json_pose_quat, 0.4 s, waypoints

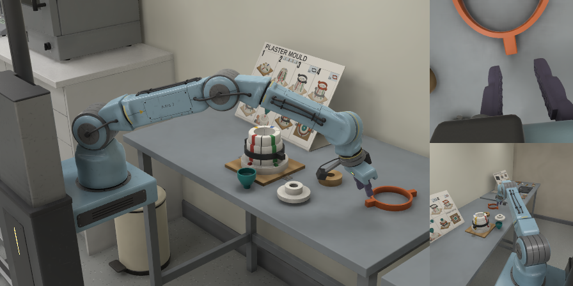R 527 -595 912, 32 -12 -94, -33 -94 0, 34. Base. Camera -694 -1514 1714, 56 72 -41, 78 -63 -4
{"arm": {"position": [0.527, -0.595, 0.912], "rotation": [0.030, 0.971, -0.164, 0.172], "gripper": 0.034}, "base": [0.000, 0.000, 0.000]}

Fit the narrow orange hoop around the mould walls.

{"arm": {"position": [0.543, -0.606, 0.867], "rotation": [0.029, 0.972, -0.160, 0.171]}}
